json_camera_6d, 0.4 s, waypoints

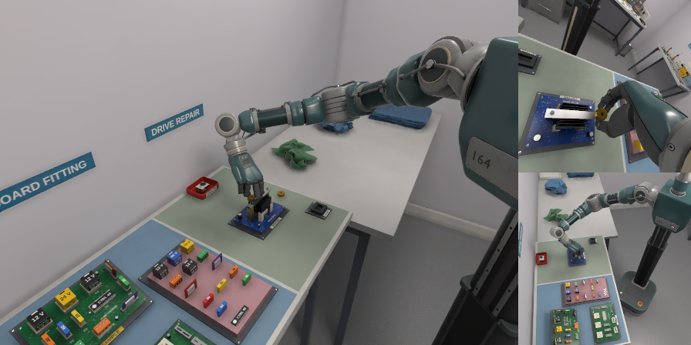R -21 74 954, -1 85 53, 54 45 -71, 19, tips 15 27 124, 23 60 125, 7 60 124, -10 43 56, -22 42 51. Base. Camera 681, 1 -85 -53
{"arm": {"position": [-0.021, 0.074, 0.954], "rotation": [0.840, -0.280, 0.466, 0.543, 0.452, -0.708], "gripper": 0.019, "thumb": [0.015, 0.027, 0.124], "index": [0.023, 0.060, 0.125], "middle": [0.007, 0.060, 0.124], "ring": [-0.010, 0.043, 0.056], "little": [-0.022, 0.042, 0.051]}, "base": [0.000, 0.000, 0.000]}

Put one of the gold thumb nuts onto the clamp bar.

{"arm": {"position": [-0.021, 0.079, 0.957], "rotation": [0.840, -0.279, 0.466, 0.543, 0.452, -0.708], "gripper": 0.003, "thumb": [0.016, 0.038, 0.122], "index": [0.022, 0.055, 0.123], "middle": [0.006, 0.056, 0.123], "ring": [-0.010, 0.043, 0.056], "little": [-0.022, 0.042, 0.051]}, "base": [0.000, 0.000, 0.000]}
